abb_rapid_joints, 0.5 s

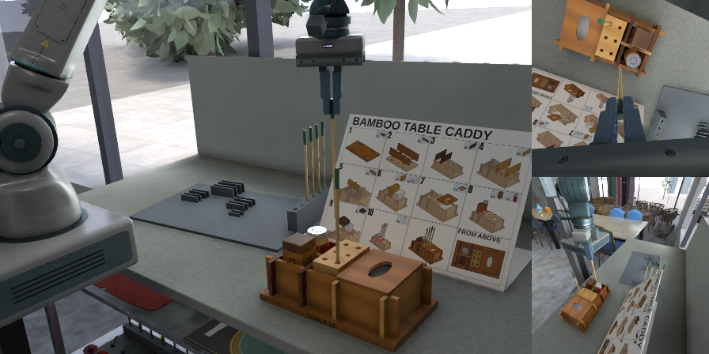R joints 27 27 -23 88 11 68 -78, 449 -363 1151, 0 0 -100, -44 90 0, 6. Torso joints 598. Base. Camera -325 -913 1345, 69 65 -32, 66 -75 -7
MoveAbsJ [26.6,26.6,-23.0,88.0,11.0,67.8,-78.0], vmax, fine, tool0;
g_MoveTo 6.3;
Set_torso [598.2];
Set_base [0.0,0.0,0.0];

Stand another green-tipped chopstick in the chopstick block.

MoveAbsJ [35.4,29.5,-22.3,87.3,12.0,65.8,-91.2], vmax, fine, tool0;
g_MoveTo 0.3;
Set_base [0.1,0.0,0.0];
